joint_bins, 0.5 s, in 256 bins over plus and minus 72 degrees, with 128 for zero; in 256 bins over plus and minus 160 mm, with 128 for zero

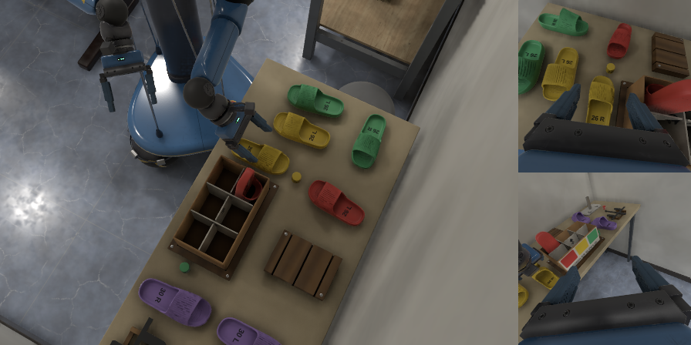R joints -39 -35 136 -43 -54 -131, 386 -129 210, 88 0 -47, 0 -100 0, 94. L joints -27 5 95 136 91 77, 515 164 109, 41 56 -72, 81 -59 0, 84. Torso joints 745. Base. Camera 1005 60 1367, -31 7 -95, 21 98 0

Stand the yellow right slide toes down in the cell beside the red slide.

128 128 128 128 128 128 255 134 130 112 128 113 133 227 128 128 128 128
